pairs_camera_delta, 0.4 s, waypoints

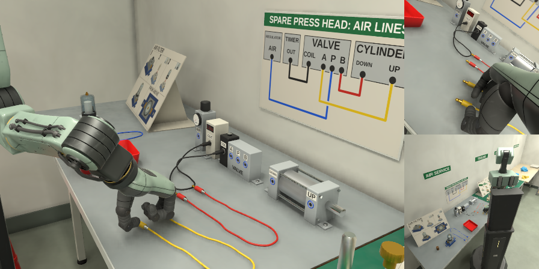R -120 187 781, -9 91 41, 72 -23 65, 9, tips 22 36 128, 24 77 130, 8 53 89, -13 49 80. Base. Camera 455, 0 -94 -34

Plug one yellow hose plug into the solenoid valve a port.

position x=-1 y=+14 z=+7 rotation rx=+0.3 ry=-0.4 rz=-0.6 grip=-6 thumb thumb_x=+0 thumb_y=+4 thumb_z=+0 index index_x=+1 index_y=-6 index_z=+0 middle middle_x=+0 middle_y=+0 middle_z=-1 ring ring_x=+0 ring_y=+0 ring_z=+0 | base forward=+0 left=+0 turn_left=+0.0
